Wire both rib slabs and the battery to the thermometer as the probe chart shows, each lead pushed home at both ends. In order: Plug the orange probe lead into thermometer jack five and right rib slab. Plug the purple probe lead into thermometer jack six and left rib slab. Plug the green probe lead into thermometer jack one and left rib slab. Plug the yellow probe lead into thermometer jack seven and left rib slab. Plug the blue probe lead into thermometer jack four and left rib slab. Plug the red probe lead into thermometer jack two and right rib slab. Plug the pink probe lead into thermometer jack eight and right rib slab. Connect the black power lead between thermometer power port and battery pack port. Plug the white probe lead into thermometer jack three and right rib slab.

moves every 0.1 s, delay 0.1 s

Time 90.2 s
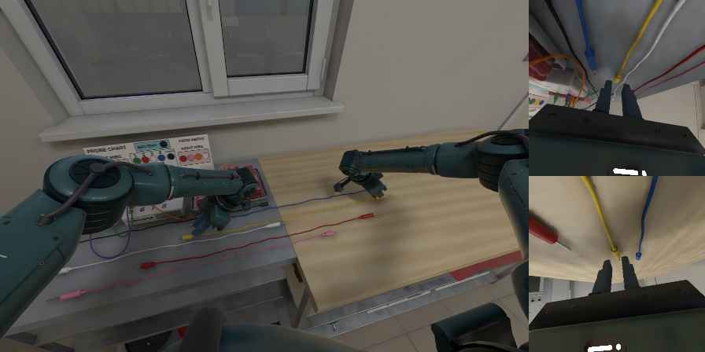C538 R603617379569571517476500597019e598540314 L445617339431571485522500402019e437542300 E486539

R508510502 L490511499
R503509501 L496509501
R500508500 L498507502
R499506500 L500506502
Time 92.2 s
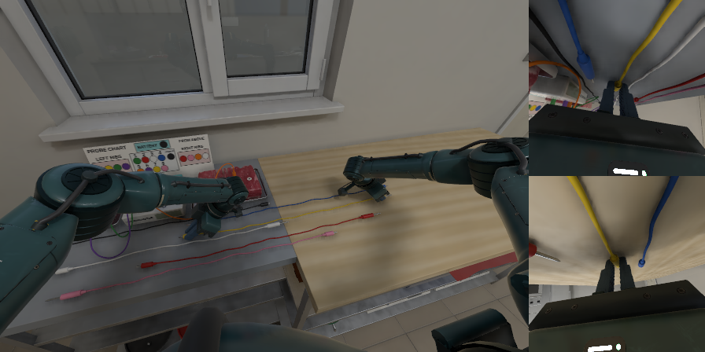C538 R606622380569571517476500597011e597542314 L441623339431571485521500402011e436545300 E486539

R499489497 L503489498
R497480493501500501500 L504481496501500501500
R492473489502502502500 L504476493503500501500
R484469484503505505500 L501476492509500501500
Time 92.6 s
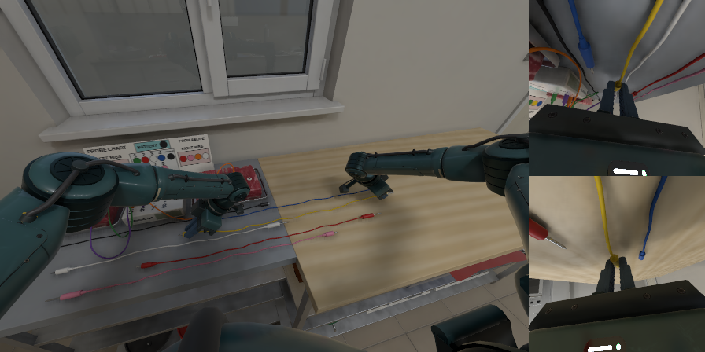C538 R604614377567572518476498597011e601538311 L442616337430571487521503402011e434538300 E486539

R474468479505508508500 L498479493515499501500
R462470478508512512500e510487491 L494485496522498502500
R453471480510514515500e506488494 L491490500527498502500
R448471481511515517500e502489497 L489493502529498500500
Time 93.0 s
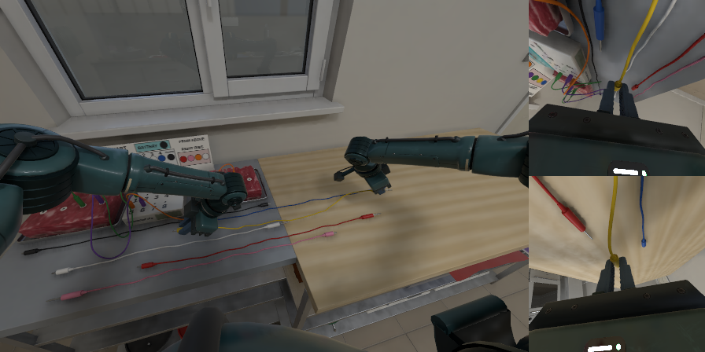C538 R589601368557580517493484598011e606533307 L440609336429570508522534408011e427528298 E486539

R446472481511516518500e501491498 L488494503529497498500
R446471481511517518500e500491499 L487492502529496497500
R446471482511517518500e498491501 L488492502529495495500
R445471482511516518500e494491504 L488492502529494493500
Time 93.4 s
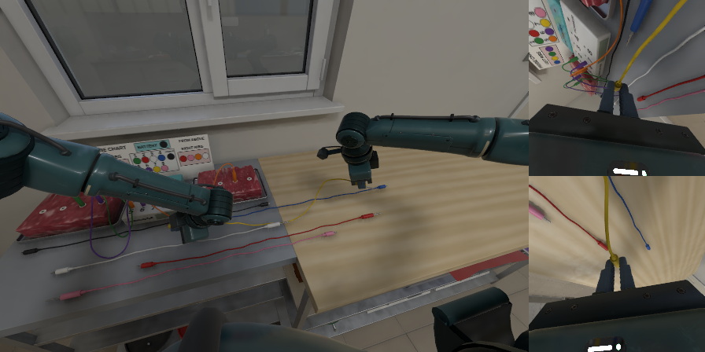C538 R566588360538590521523469592011e606528306 L435605337431564534529568433011e420522296 E486539

R444471482511516518500e493490505 L487492501528493491500e477500492
R444472482511516518500e490491507 L487492500527492488500e471507490
R444475482511516518500e487491509 L487493500525491486500e469508488
R443481481511516518500e483492512 L486494499523489484500e471506487
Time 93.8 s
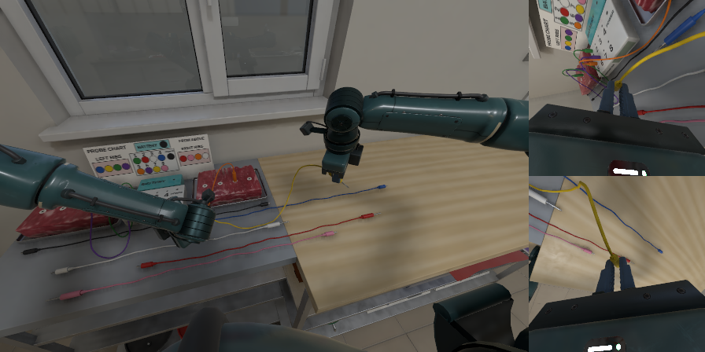C538 R542575352519593530552464577011e602524310 L430601337436558551549582469011e408524291 E486539

R442487481511516518500e478493515 L486495499521489482500e470504484
R440493481512516518500e472494517 L487497499519489479500e468504482
R439495481512516518500e465495520 L486499498517489477500e467505477
R440496480511515518500e460496520 L486500498515490476500e465505473
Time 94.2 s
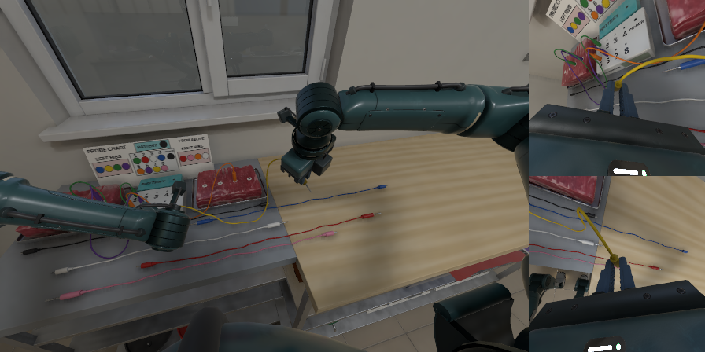C538 R516571344504590544577469556011e589521317 L423600336445560558574567502011e395526283 E486539

R439497480512516519500e452496520 L487500498513491474500e463506467
R440497480512516519500 L489499498511493472500e462507461
R442496481511515518500 L490499499509494472500e467508460
R446495482510514516500 L489500503507496474500e471507460
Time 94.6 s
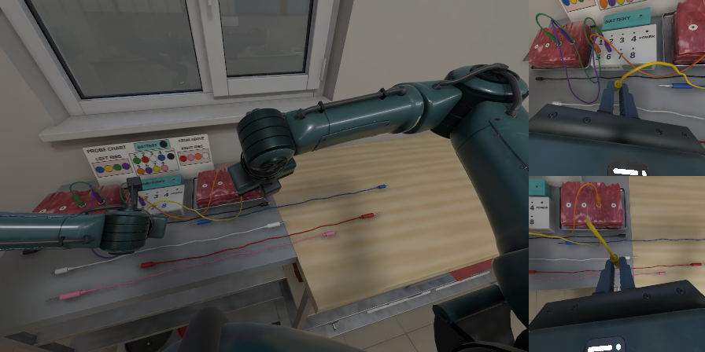C538 R490569335492580559594485532011e566519325 L418599336464568564593530520011e379529268 E486539

R452496484510513515500 L489500510506497476500e478506466
R465497488507510511500 L488501523505498482500
R479499493504506507500 L488502536503499488500
R490499497502503504500 L487505545501500494500
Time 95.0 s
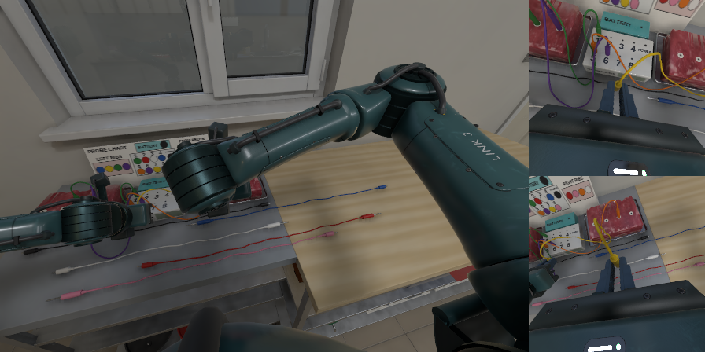C538 R474569330489572569599499517011e546520326 L413600345482571568597501525011e374532259 E486539

L488507546e513501522
R500500500 L490510539e515503524
L492510531e513506520
L495509520e509504513
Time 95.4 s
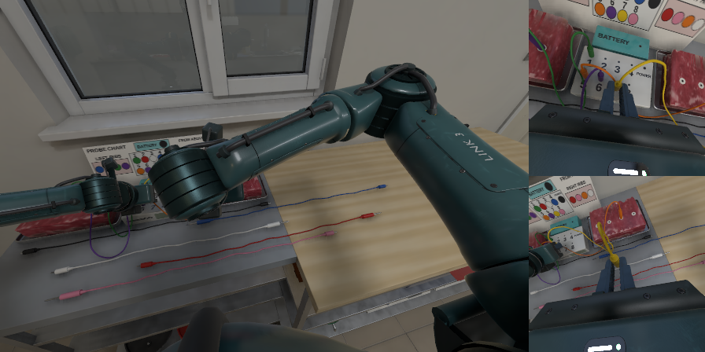C538 R473568329489571569599500516011e545520326 L408604362483571568597500524011e379533268 E486539

L498507511
L499503505
hold
hold
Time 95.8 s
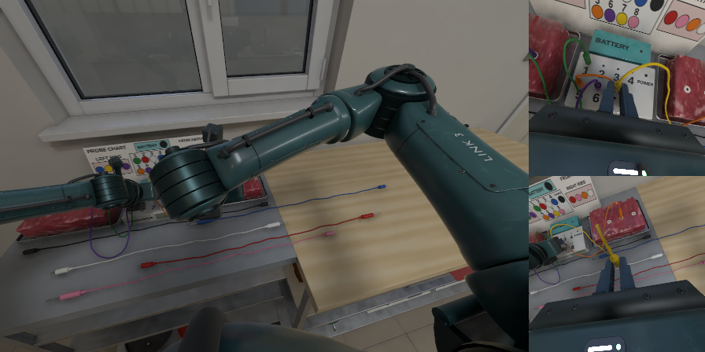C538 R473568329489571569599500516011e545520326 L407605365483571568597500524011e381534270 E486539

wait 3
L500503499
L501506500
L501505508
L500501514
L500497503
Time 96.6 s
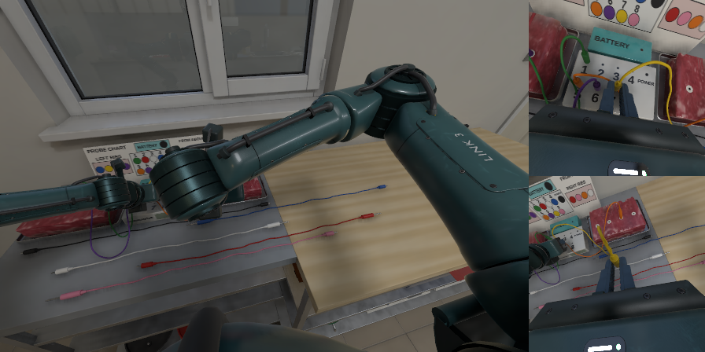C538 R473568329489571569599500516011e545520326 L407607367483571568597500524011e382535273 E486539

L500494488
L499494488
hold
hold
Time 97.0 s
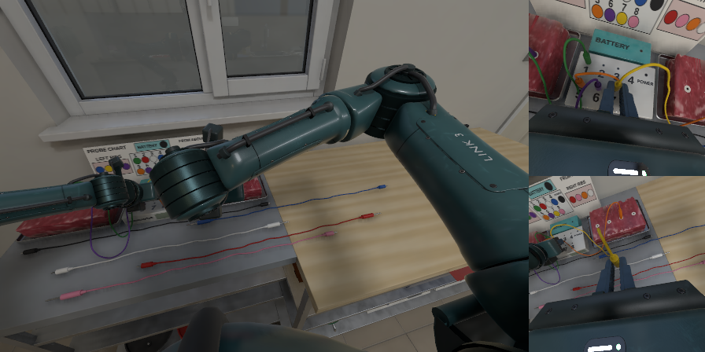C538 R473568329489571569599500516011e546520326 L407605365483571568597500524011e380534270 E486539

hold
hold
hold
L500503500
L500506500
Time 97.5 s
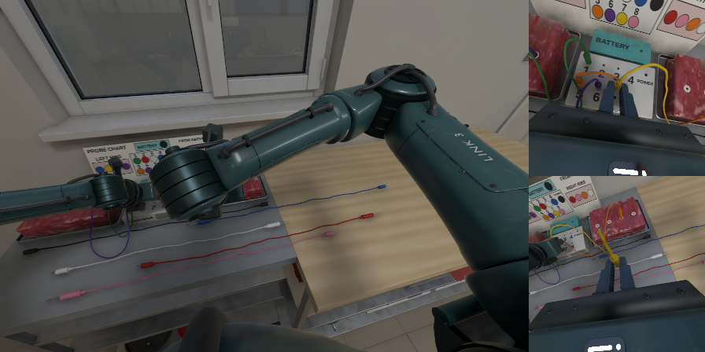C538 R473568329489571569599500516011e545520326 L407605365483571568597500524011e380535270 E486539

L500506500
L500505500
L500505500
L500504500e501499501
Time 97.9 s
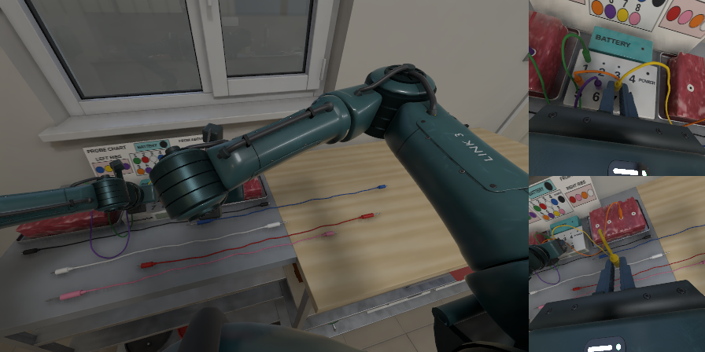C538 R473568329489571569599500516011e545520326 L407608365483571568597500524011e381536270 E486539

L500503500
hold
hold
L500509500
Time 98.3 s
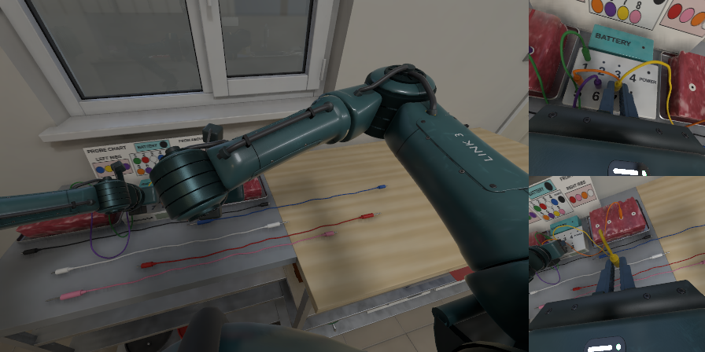C538 R473568329489571569599500516011e545520326 L407608365483571568597500524011e381536271 E486539

L500515500
L500513500
hold
L500507500499500499500
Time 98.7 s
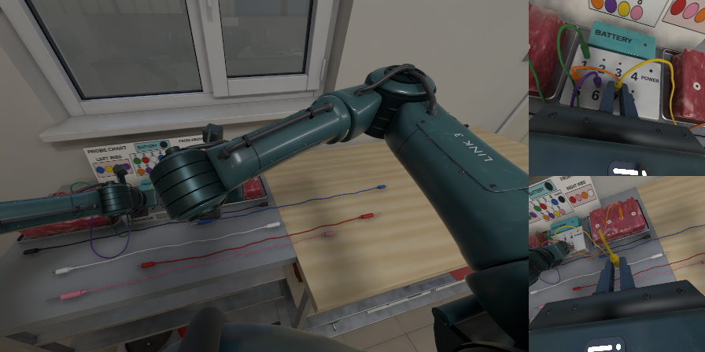C538 R473568329489571569599500516011e545520326 L407611365482570569597500524011e381538271 E486539

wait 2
L500503500
L500500500
L500499500
hold
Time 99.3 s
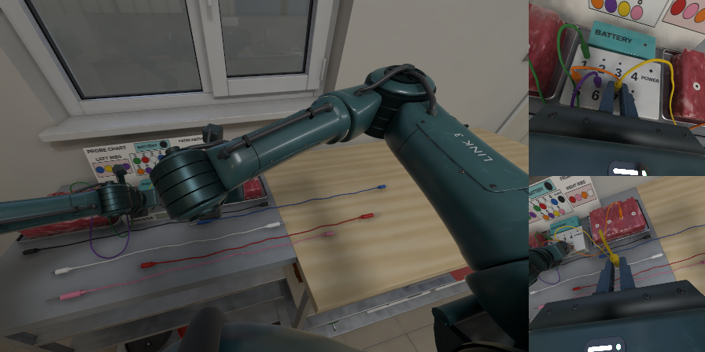C538 R473568329489571569599500516011e545520326 L407611364483571568597500524011e381537271 E486539

hold
L500499500500500500515
L500499500500500500508
hold
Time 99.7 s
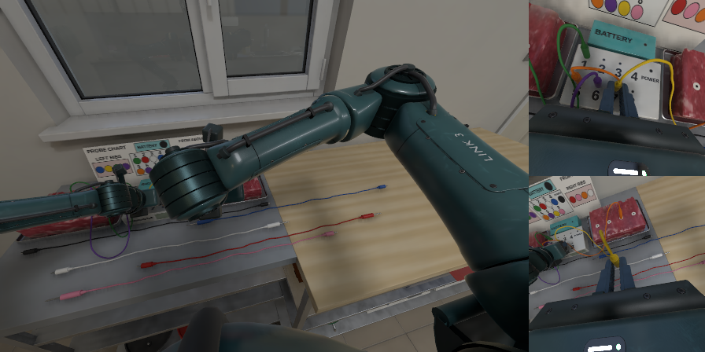C538 R473568329489571569599500516011e545520326 L407611365483571568597500524016e381537271 E486539

L500500500
hold
hold
L501496496
L502491491
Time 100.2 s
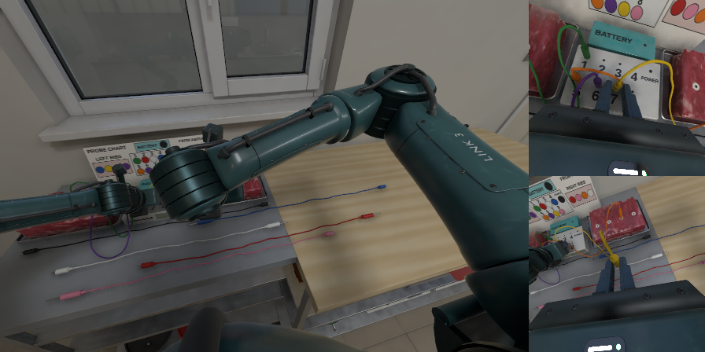C538 R473568329489571569599500516011e545520326 L407610364483571568597500524019e381537270 E486539

L503483485
L505476480e491483486
L505470472499500500500
L505468465497500499500
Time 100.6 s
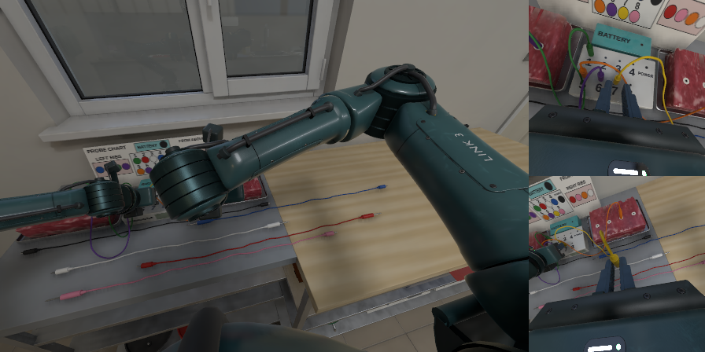C538 R473568329489571569599500516011e545520326 L409602357483571568597500524019e376531264 E486539

L503469458494500499500
L502472455492500498500
L501477455492500498500
L499483460492500498500e492490472
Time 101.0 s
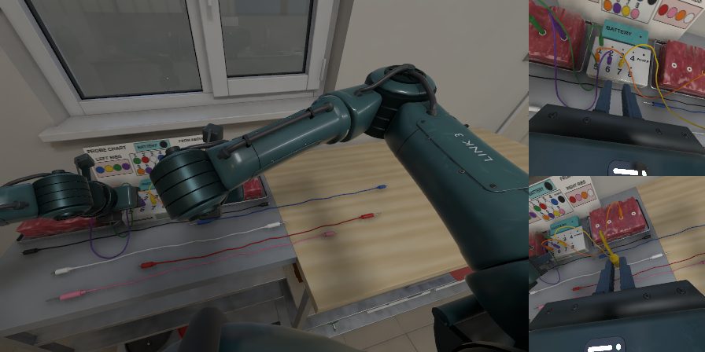C538 R473568329489571569599500516011e545520326 L410589339485577562597500524019e370525249 E486539

L499489471494500499500
L499493481496500499500
L500497491
hold
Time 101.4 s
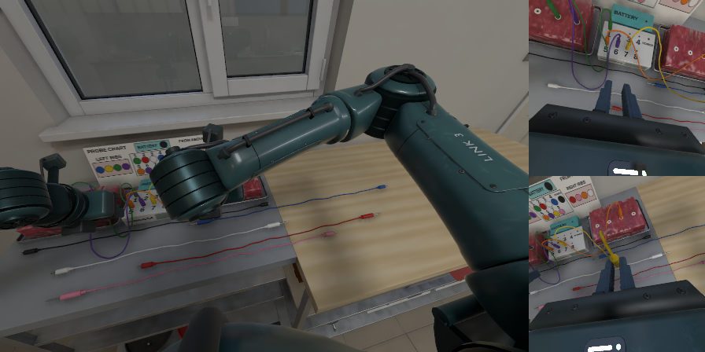C538 R473568329489571569599500516011e545520326 L410584327486581556597499524019e368523242 E486539

L500500500499500500500
hold
hold
hold
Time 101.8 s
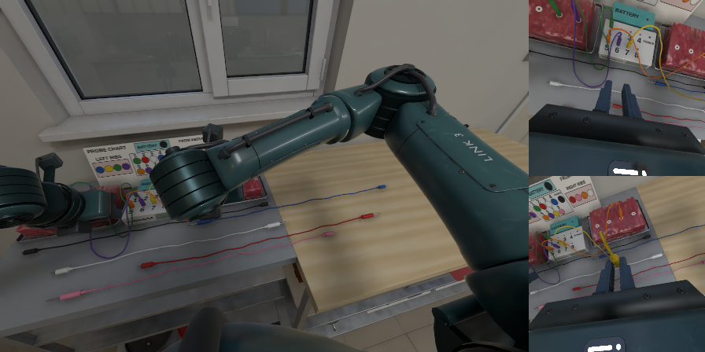C538 R473568329489571569599500516011e545520326 L410584327487582556597500524019e368523242 E486539

B500503502
B501507506
B502512510
L499501500 B503517514
B504521517
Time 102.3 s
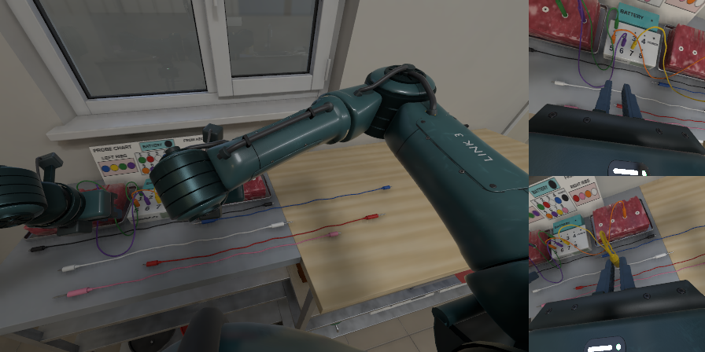C538 R473568329489571569599500516011e544520326 L410584327486582556597500524019e367523242 E486539

B504525521
B505529524
B505532526
B505534528
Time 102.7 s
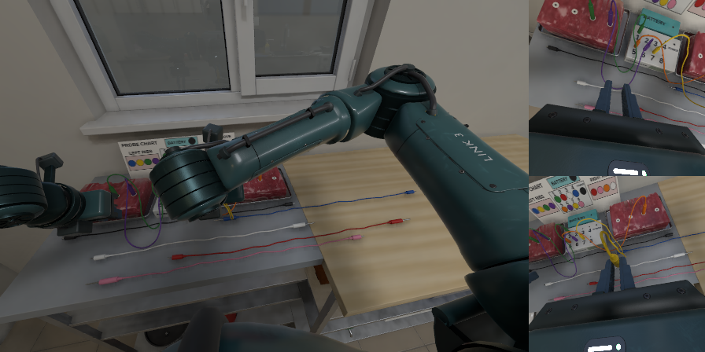C538 R473568329489571569599500516011e542520326 L410584327486582556597500524019e366523241 E486539

B505536530
B506537531
B506537531
B505537531
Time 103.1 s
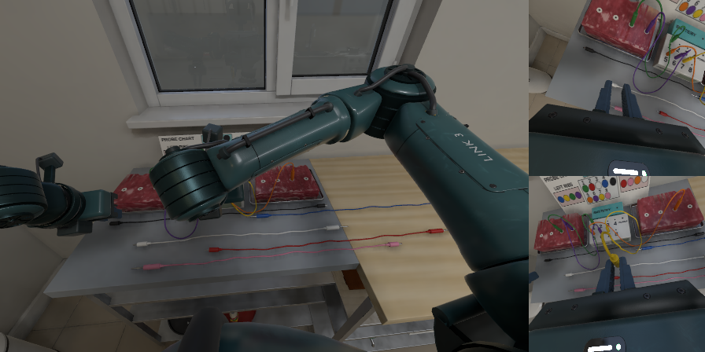C538 R473568329489571569599500516011e542520326 L410584327487582556597500524019e366523241 E486539

B505536530
B505534528
B505531526
B505529524
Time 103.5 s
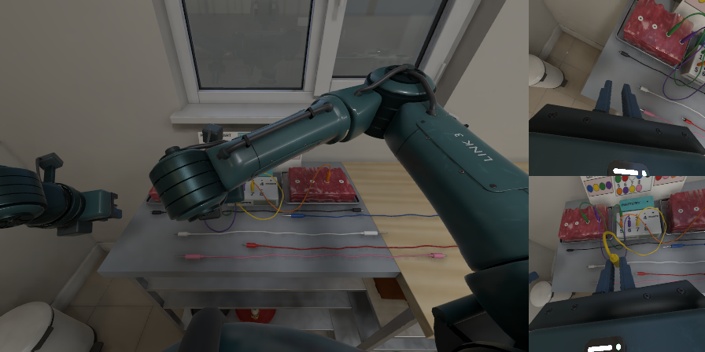C538 R473568329489571569599500516011e543520326 L410584327487582556597499524019e366523241 E486539

B504526521
B503522518
B503517515
B503513511
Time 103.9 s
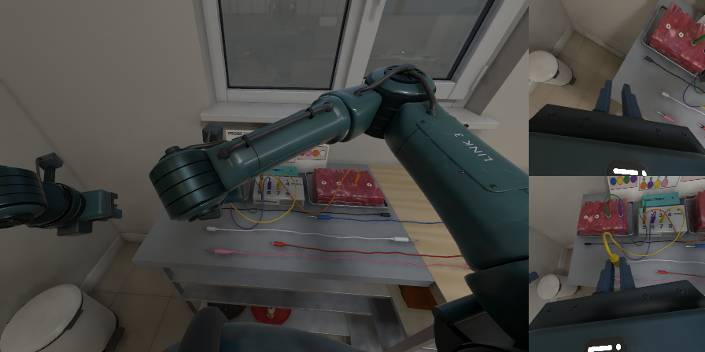C538 R473568329489571569599500516011e544520326 L410584327487582556597499524019e367523242 E486539

B502508507
hold
hold
hold
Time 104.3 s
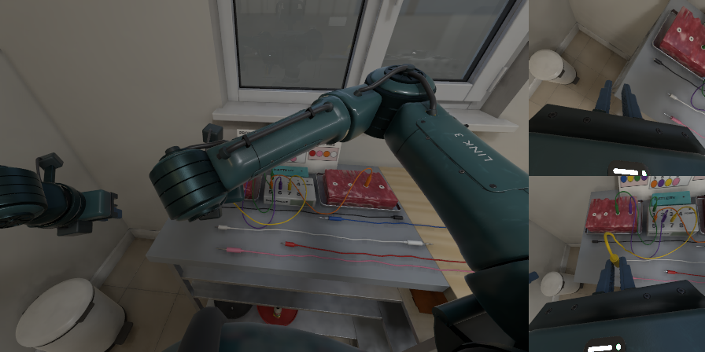C538 R473568329489571569599500516011e546520326 L410584327487582556597500524019e368523243 E486539

hold
hold
hold
hold
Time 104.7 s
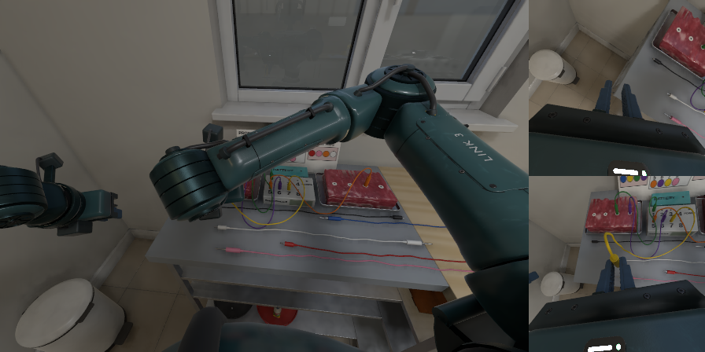C538 R473568329489571569599500516011e545520326 L410584327487582556597500524019e368523242 E486539

hold
hold
hold
hold
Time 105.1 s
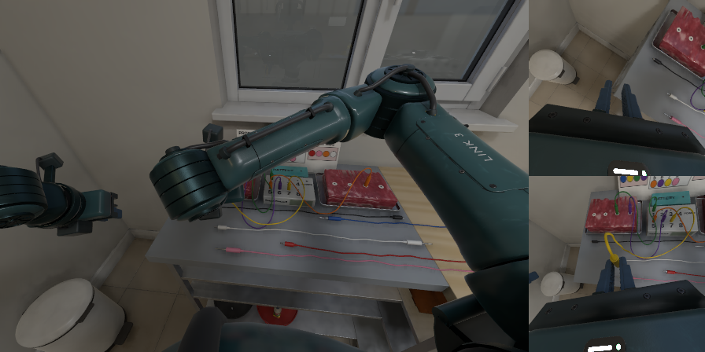C538 R473568329489571569599500516011e545520326 L410584327487582556597500524019e368523242 E486539

hold
hold
hold
hold
R503507511
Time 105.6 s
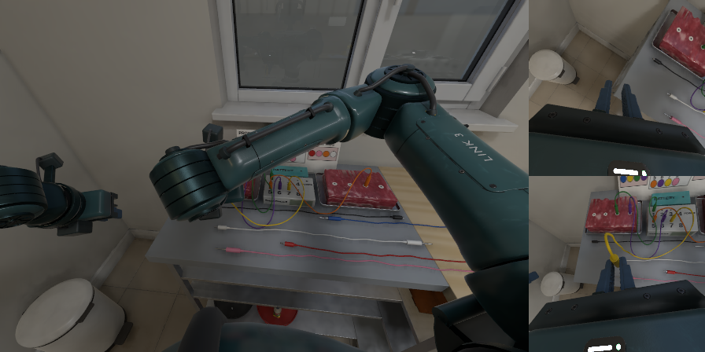C538 R473568329489571569599500516011e545520326 L410584327487582556597500524019e368523242 E486539

R506515523
R510522534
R512526540
R513529545e524515502
